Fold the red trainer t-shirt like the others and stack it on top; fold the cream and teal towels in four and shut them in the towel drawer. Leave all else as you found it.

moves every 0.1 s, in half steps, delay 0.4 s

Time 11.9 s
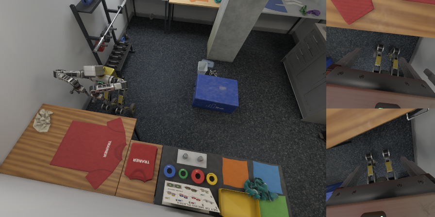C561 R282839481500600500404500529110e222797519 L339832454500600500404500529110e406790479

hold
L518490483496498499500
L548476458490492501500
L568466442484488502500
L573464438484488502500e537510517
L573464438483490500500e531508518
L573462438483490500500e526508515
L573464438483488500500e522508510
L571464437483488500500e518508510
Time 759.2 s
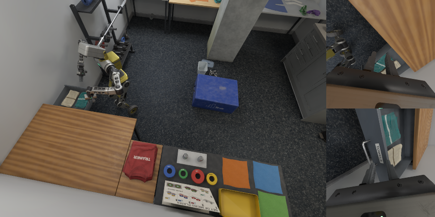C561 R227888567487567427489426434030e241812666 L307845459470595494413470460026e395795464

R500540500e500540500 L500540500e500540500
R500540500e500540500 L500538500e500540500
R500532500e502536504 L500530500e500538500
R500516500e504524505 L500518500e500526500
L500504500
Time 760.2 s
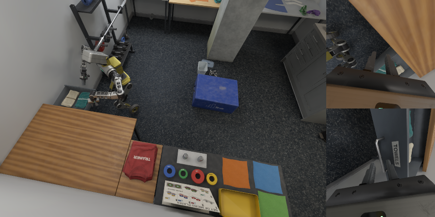C561 R227905567487567427489426434030e241828667 L307862459470595494413470460026e395811464

R496520481
R496518481
R497520479
R496520481
R496520481
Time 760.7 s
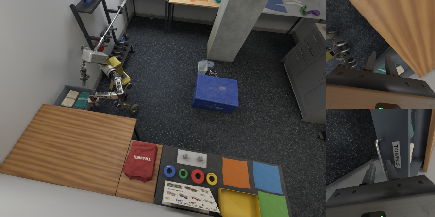C561 R227907565488567427489426434030e240830665 L307862459470595494413470460026e395811464

R496518481
R496518481
R495518482500502500500
R499512487
hold
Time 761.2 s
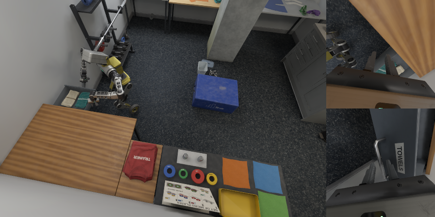C561 R226913559488567427489426434030e236837659 L307862459470595494413470460026e395811464

hold
hold
hold
hold
R499500502
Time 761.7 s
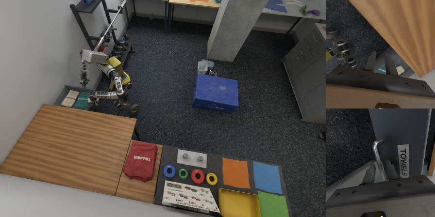C561 R225916556487567427488426434030e235840657 L307862459470595494413470460026e395811464

hold
R499500502
hold
hold
R500500500500500500470
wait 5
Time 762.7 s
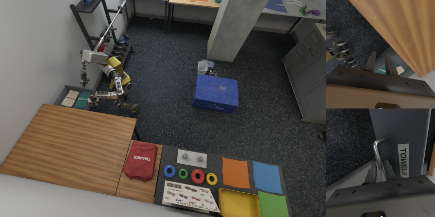C561 R225916556487567427488426434010e235840657 L307862459470595494413470460026e395811464

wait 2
R501504498499500497500
R501504496
R499504490
R498504484
R497504476
R495504465
R494504459
R494504455e481514463
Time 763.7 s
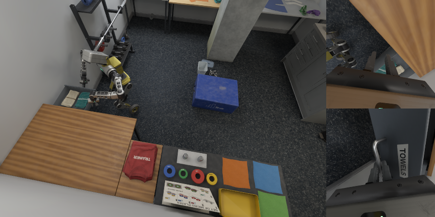C561 R225916556487567427489426434010e235840657 L307862459470595494413470460026e395811464

R492504451
R492504447
R492504447
R491504448
R491504448
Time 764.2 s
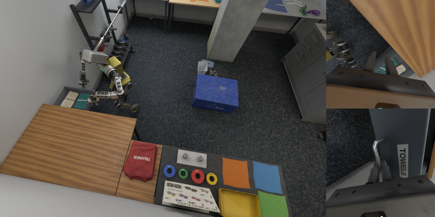C561 R224916550487567427489426434010e232842652 L307862459470595494413470460026e395811464

R492504447
R492504447
R492504447
R491504448
R491504448
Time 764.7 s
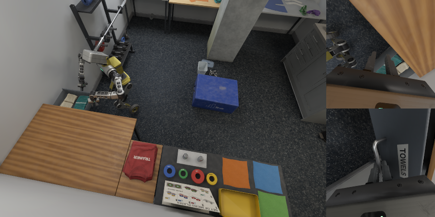C561 R222916538487567427489426434010e228845642 L307862459470595494413470460026e395811464

R491504448
R492504447
R492504447
R491504448
R491504448
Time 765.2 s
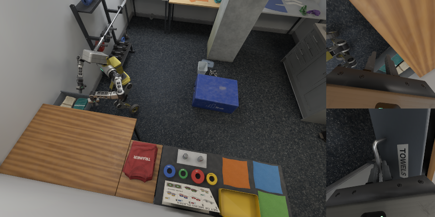C561 R220916528488567427489426434010e226847633 L307862459470595494413470460026e395811464

R491504448
R491504446
R491504448
R491504448
R491504448
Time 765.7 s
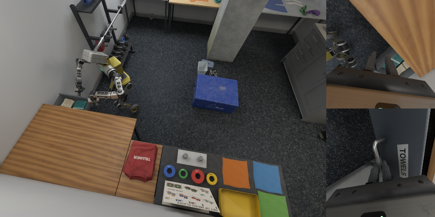C561 R219916518488567427489426434010e224848623 L307862459470595494413470460026e395811464

R491504448
R491504448
R491504448
R491504448
R491504448
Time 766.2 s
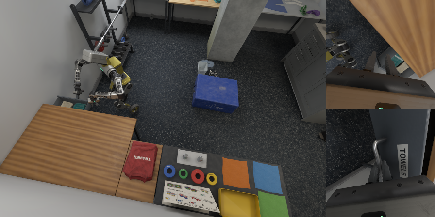C561 R217916508488567427489426434010e224849613 L307862459470595494413470460026e395811464

R491504448
R491504448
R491504448
R491504448
R491504448
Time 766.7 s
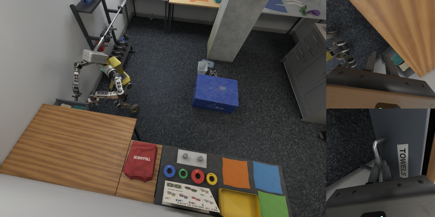C561 R215916497488567427489426434010e225848602 L307862459470595494413470460026e395811464

R491504448
R491504448
R491504448
R490504450
R491504453
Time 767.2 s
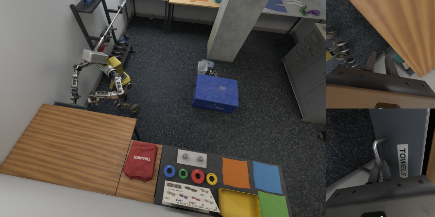C561 R214916488488567427489426434010e226846593 L307862459470595494413470460026e395811464

R493504457
R494504462
R493504467
R495504472
R495504475
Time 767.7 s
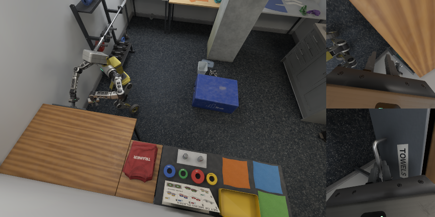C561 R212916478489567427489426433010e232847581 L307862459470595494413470460026e395811464

hold
hold
hold
hold
R497504486
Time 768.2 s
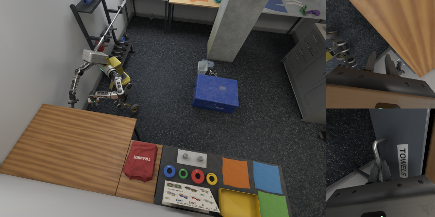C561 R211916473489567427489426433010e235850577 L307862459470595494413470460026e395811464

R497504483
R495504482
R495504482
R495504482
R497504483
R497504483
R495504482
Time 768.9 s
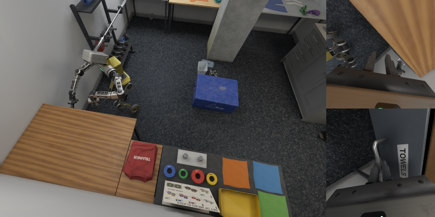C561 R211916472489567427489426434010e237850575 L307862459470595494413470460026e395811464

R495504482
R497504483
R497504483
R497504483
R497504483
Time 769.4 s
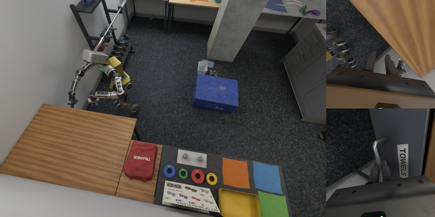C561 R211916470488567427489426434010e239852573 L307862459470595494413470460026e395811464

R497504483
R497504483
R497504483
R496504485
R496504485
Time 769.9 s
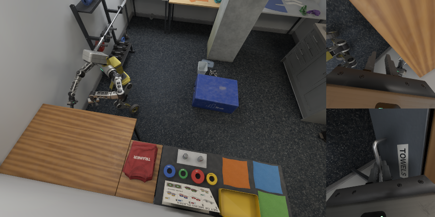C561 R210916469488567427489426434010e240852571 L307862459470595494413470460026e395811464

R496504485
R495504482
R498504499500500500500
R498504499498502499500
hold
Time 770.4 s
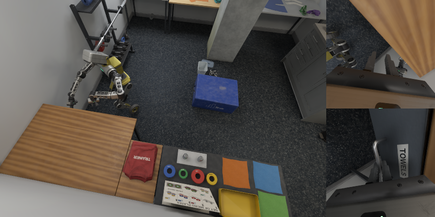C561 R210916467489567427489426433010e244853568 L307862459470595494413470460026e395811464

R499502497
hold
hold
R500500500500500500500
hold
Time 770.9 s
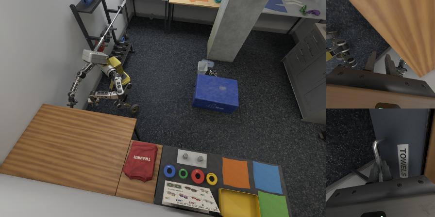C561 R210916467489567427489426433010e243853569 L307862459470595494413470460026e395811464

hold
hold
R500500500500500500518
hold
hold
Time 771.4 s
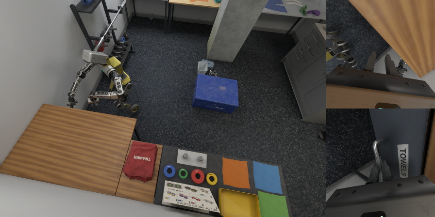C561 R210916467489567427489426433010e243853569 L307862459470595494413470460026e395811464

hold
hold
R499492504500502500500
R500486514498504499500
R503480524
R506476531500500500503
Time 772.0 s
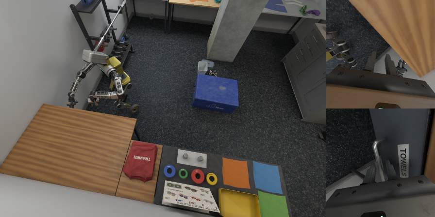C561 R210916467489567427489426433028e243853569 L307862459470595494413470460026e395811464

R508472532
R507472533501500498507
R507474536
R508474539498500499507
R509474540e474470543
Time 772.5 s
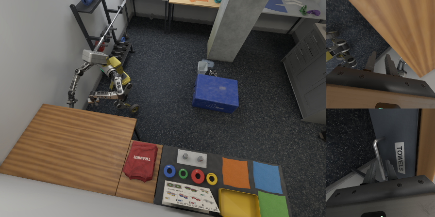C561 R210912471487567427488426434031e235848576 L306862459470595494413470460026e395811464

R509474540500500500508
R508472542
R508474542501500498507
R506474541
R508474539500500500505
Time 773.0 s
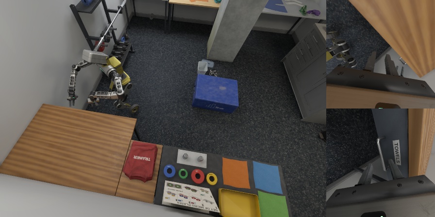C561 R213903482488567426488425435053e225838590 L306862459470595494413470460026e395811464

R510470538503500499500
R515466539508500498505
R516464537510500499500
R516464537508500498505
R514464536509500497500
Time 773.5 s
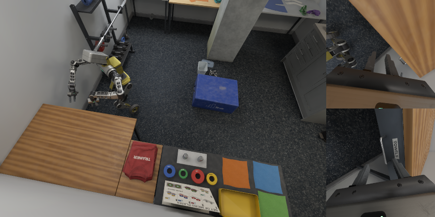C561 R214897493487567427488426434065e222835600 L307862459470595494413470460026e395811464

R513464538511500498505
R515464539511500498500
R516464537509500497505
R516462537508500498500
R516462537510500499505
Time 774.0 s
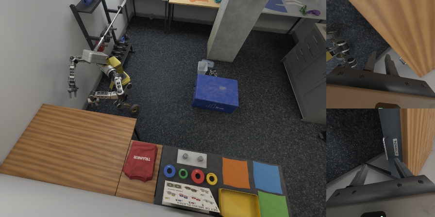C561 R218887503488573432486431429075e220827609 L307862459470595494413470460026e395811464

R516464537511500498500
R514466536509502497500e504470522
R509476526506500499500e503480517
R503490509503500499500
hold
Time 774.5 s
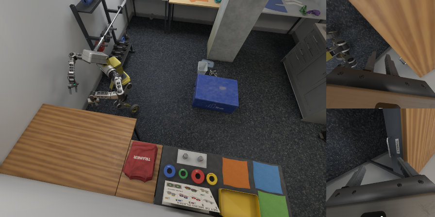C561 R223876514489579440485439422090e220819619 L307862459470595494413470460026e395811464

hold
hold
hold
hold
R499500497
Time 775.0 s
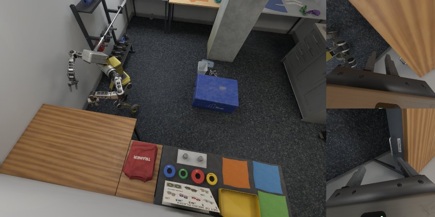C561 R225872519490582443484442420090e221816621 L307862459470595494413470460026e395811464

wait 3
L501488510500500500521
L504476519500500500540
L505470525500500500527
L504470522500500500522
L504472522
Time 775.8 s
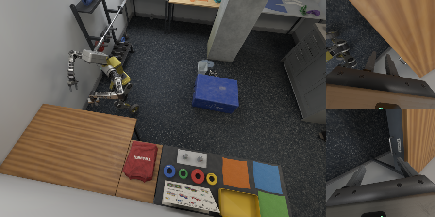C561 R225872518490582443484442420090e221816620 L307861460470595494413470460041e395811464

L504472522500500500521
L504472522
L503474521
L501484513
L499494504
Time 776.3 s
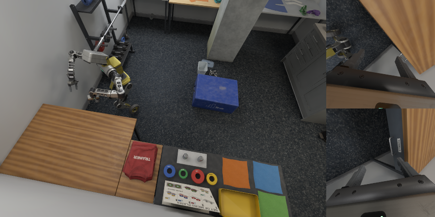C561 R225872518490582443484442420090e221816620 L308854465470595494413470460103e396810465

hold
hold
hold
hold
hold
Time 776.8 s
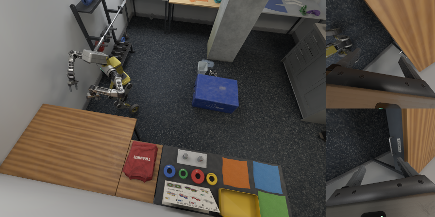C561 R225872518490582443484442420090e221816620 L308850469470595494413470460110e396808465

hold
hold
hold
hold
hold
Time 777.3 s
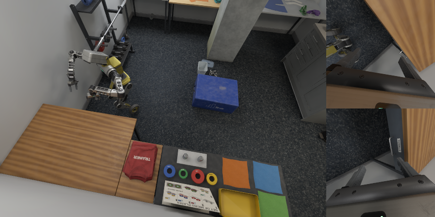C561 R225872518490582443484442420090e221816620 L308850469470595494413470460110e396808465

hold
hold
hold
hold
hold
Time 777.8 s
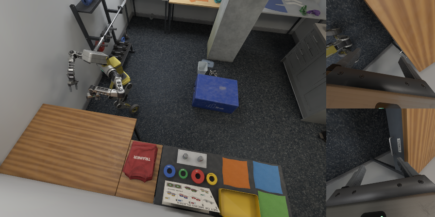C561 R225872518490582443484442420090e221816620 L308850469470595494413470460110e396808465

done
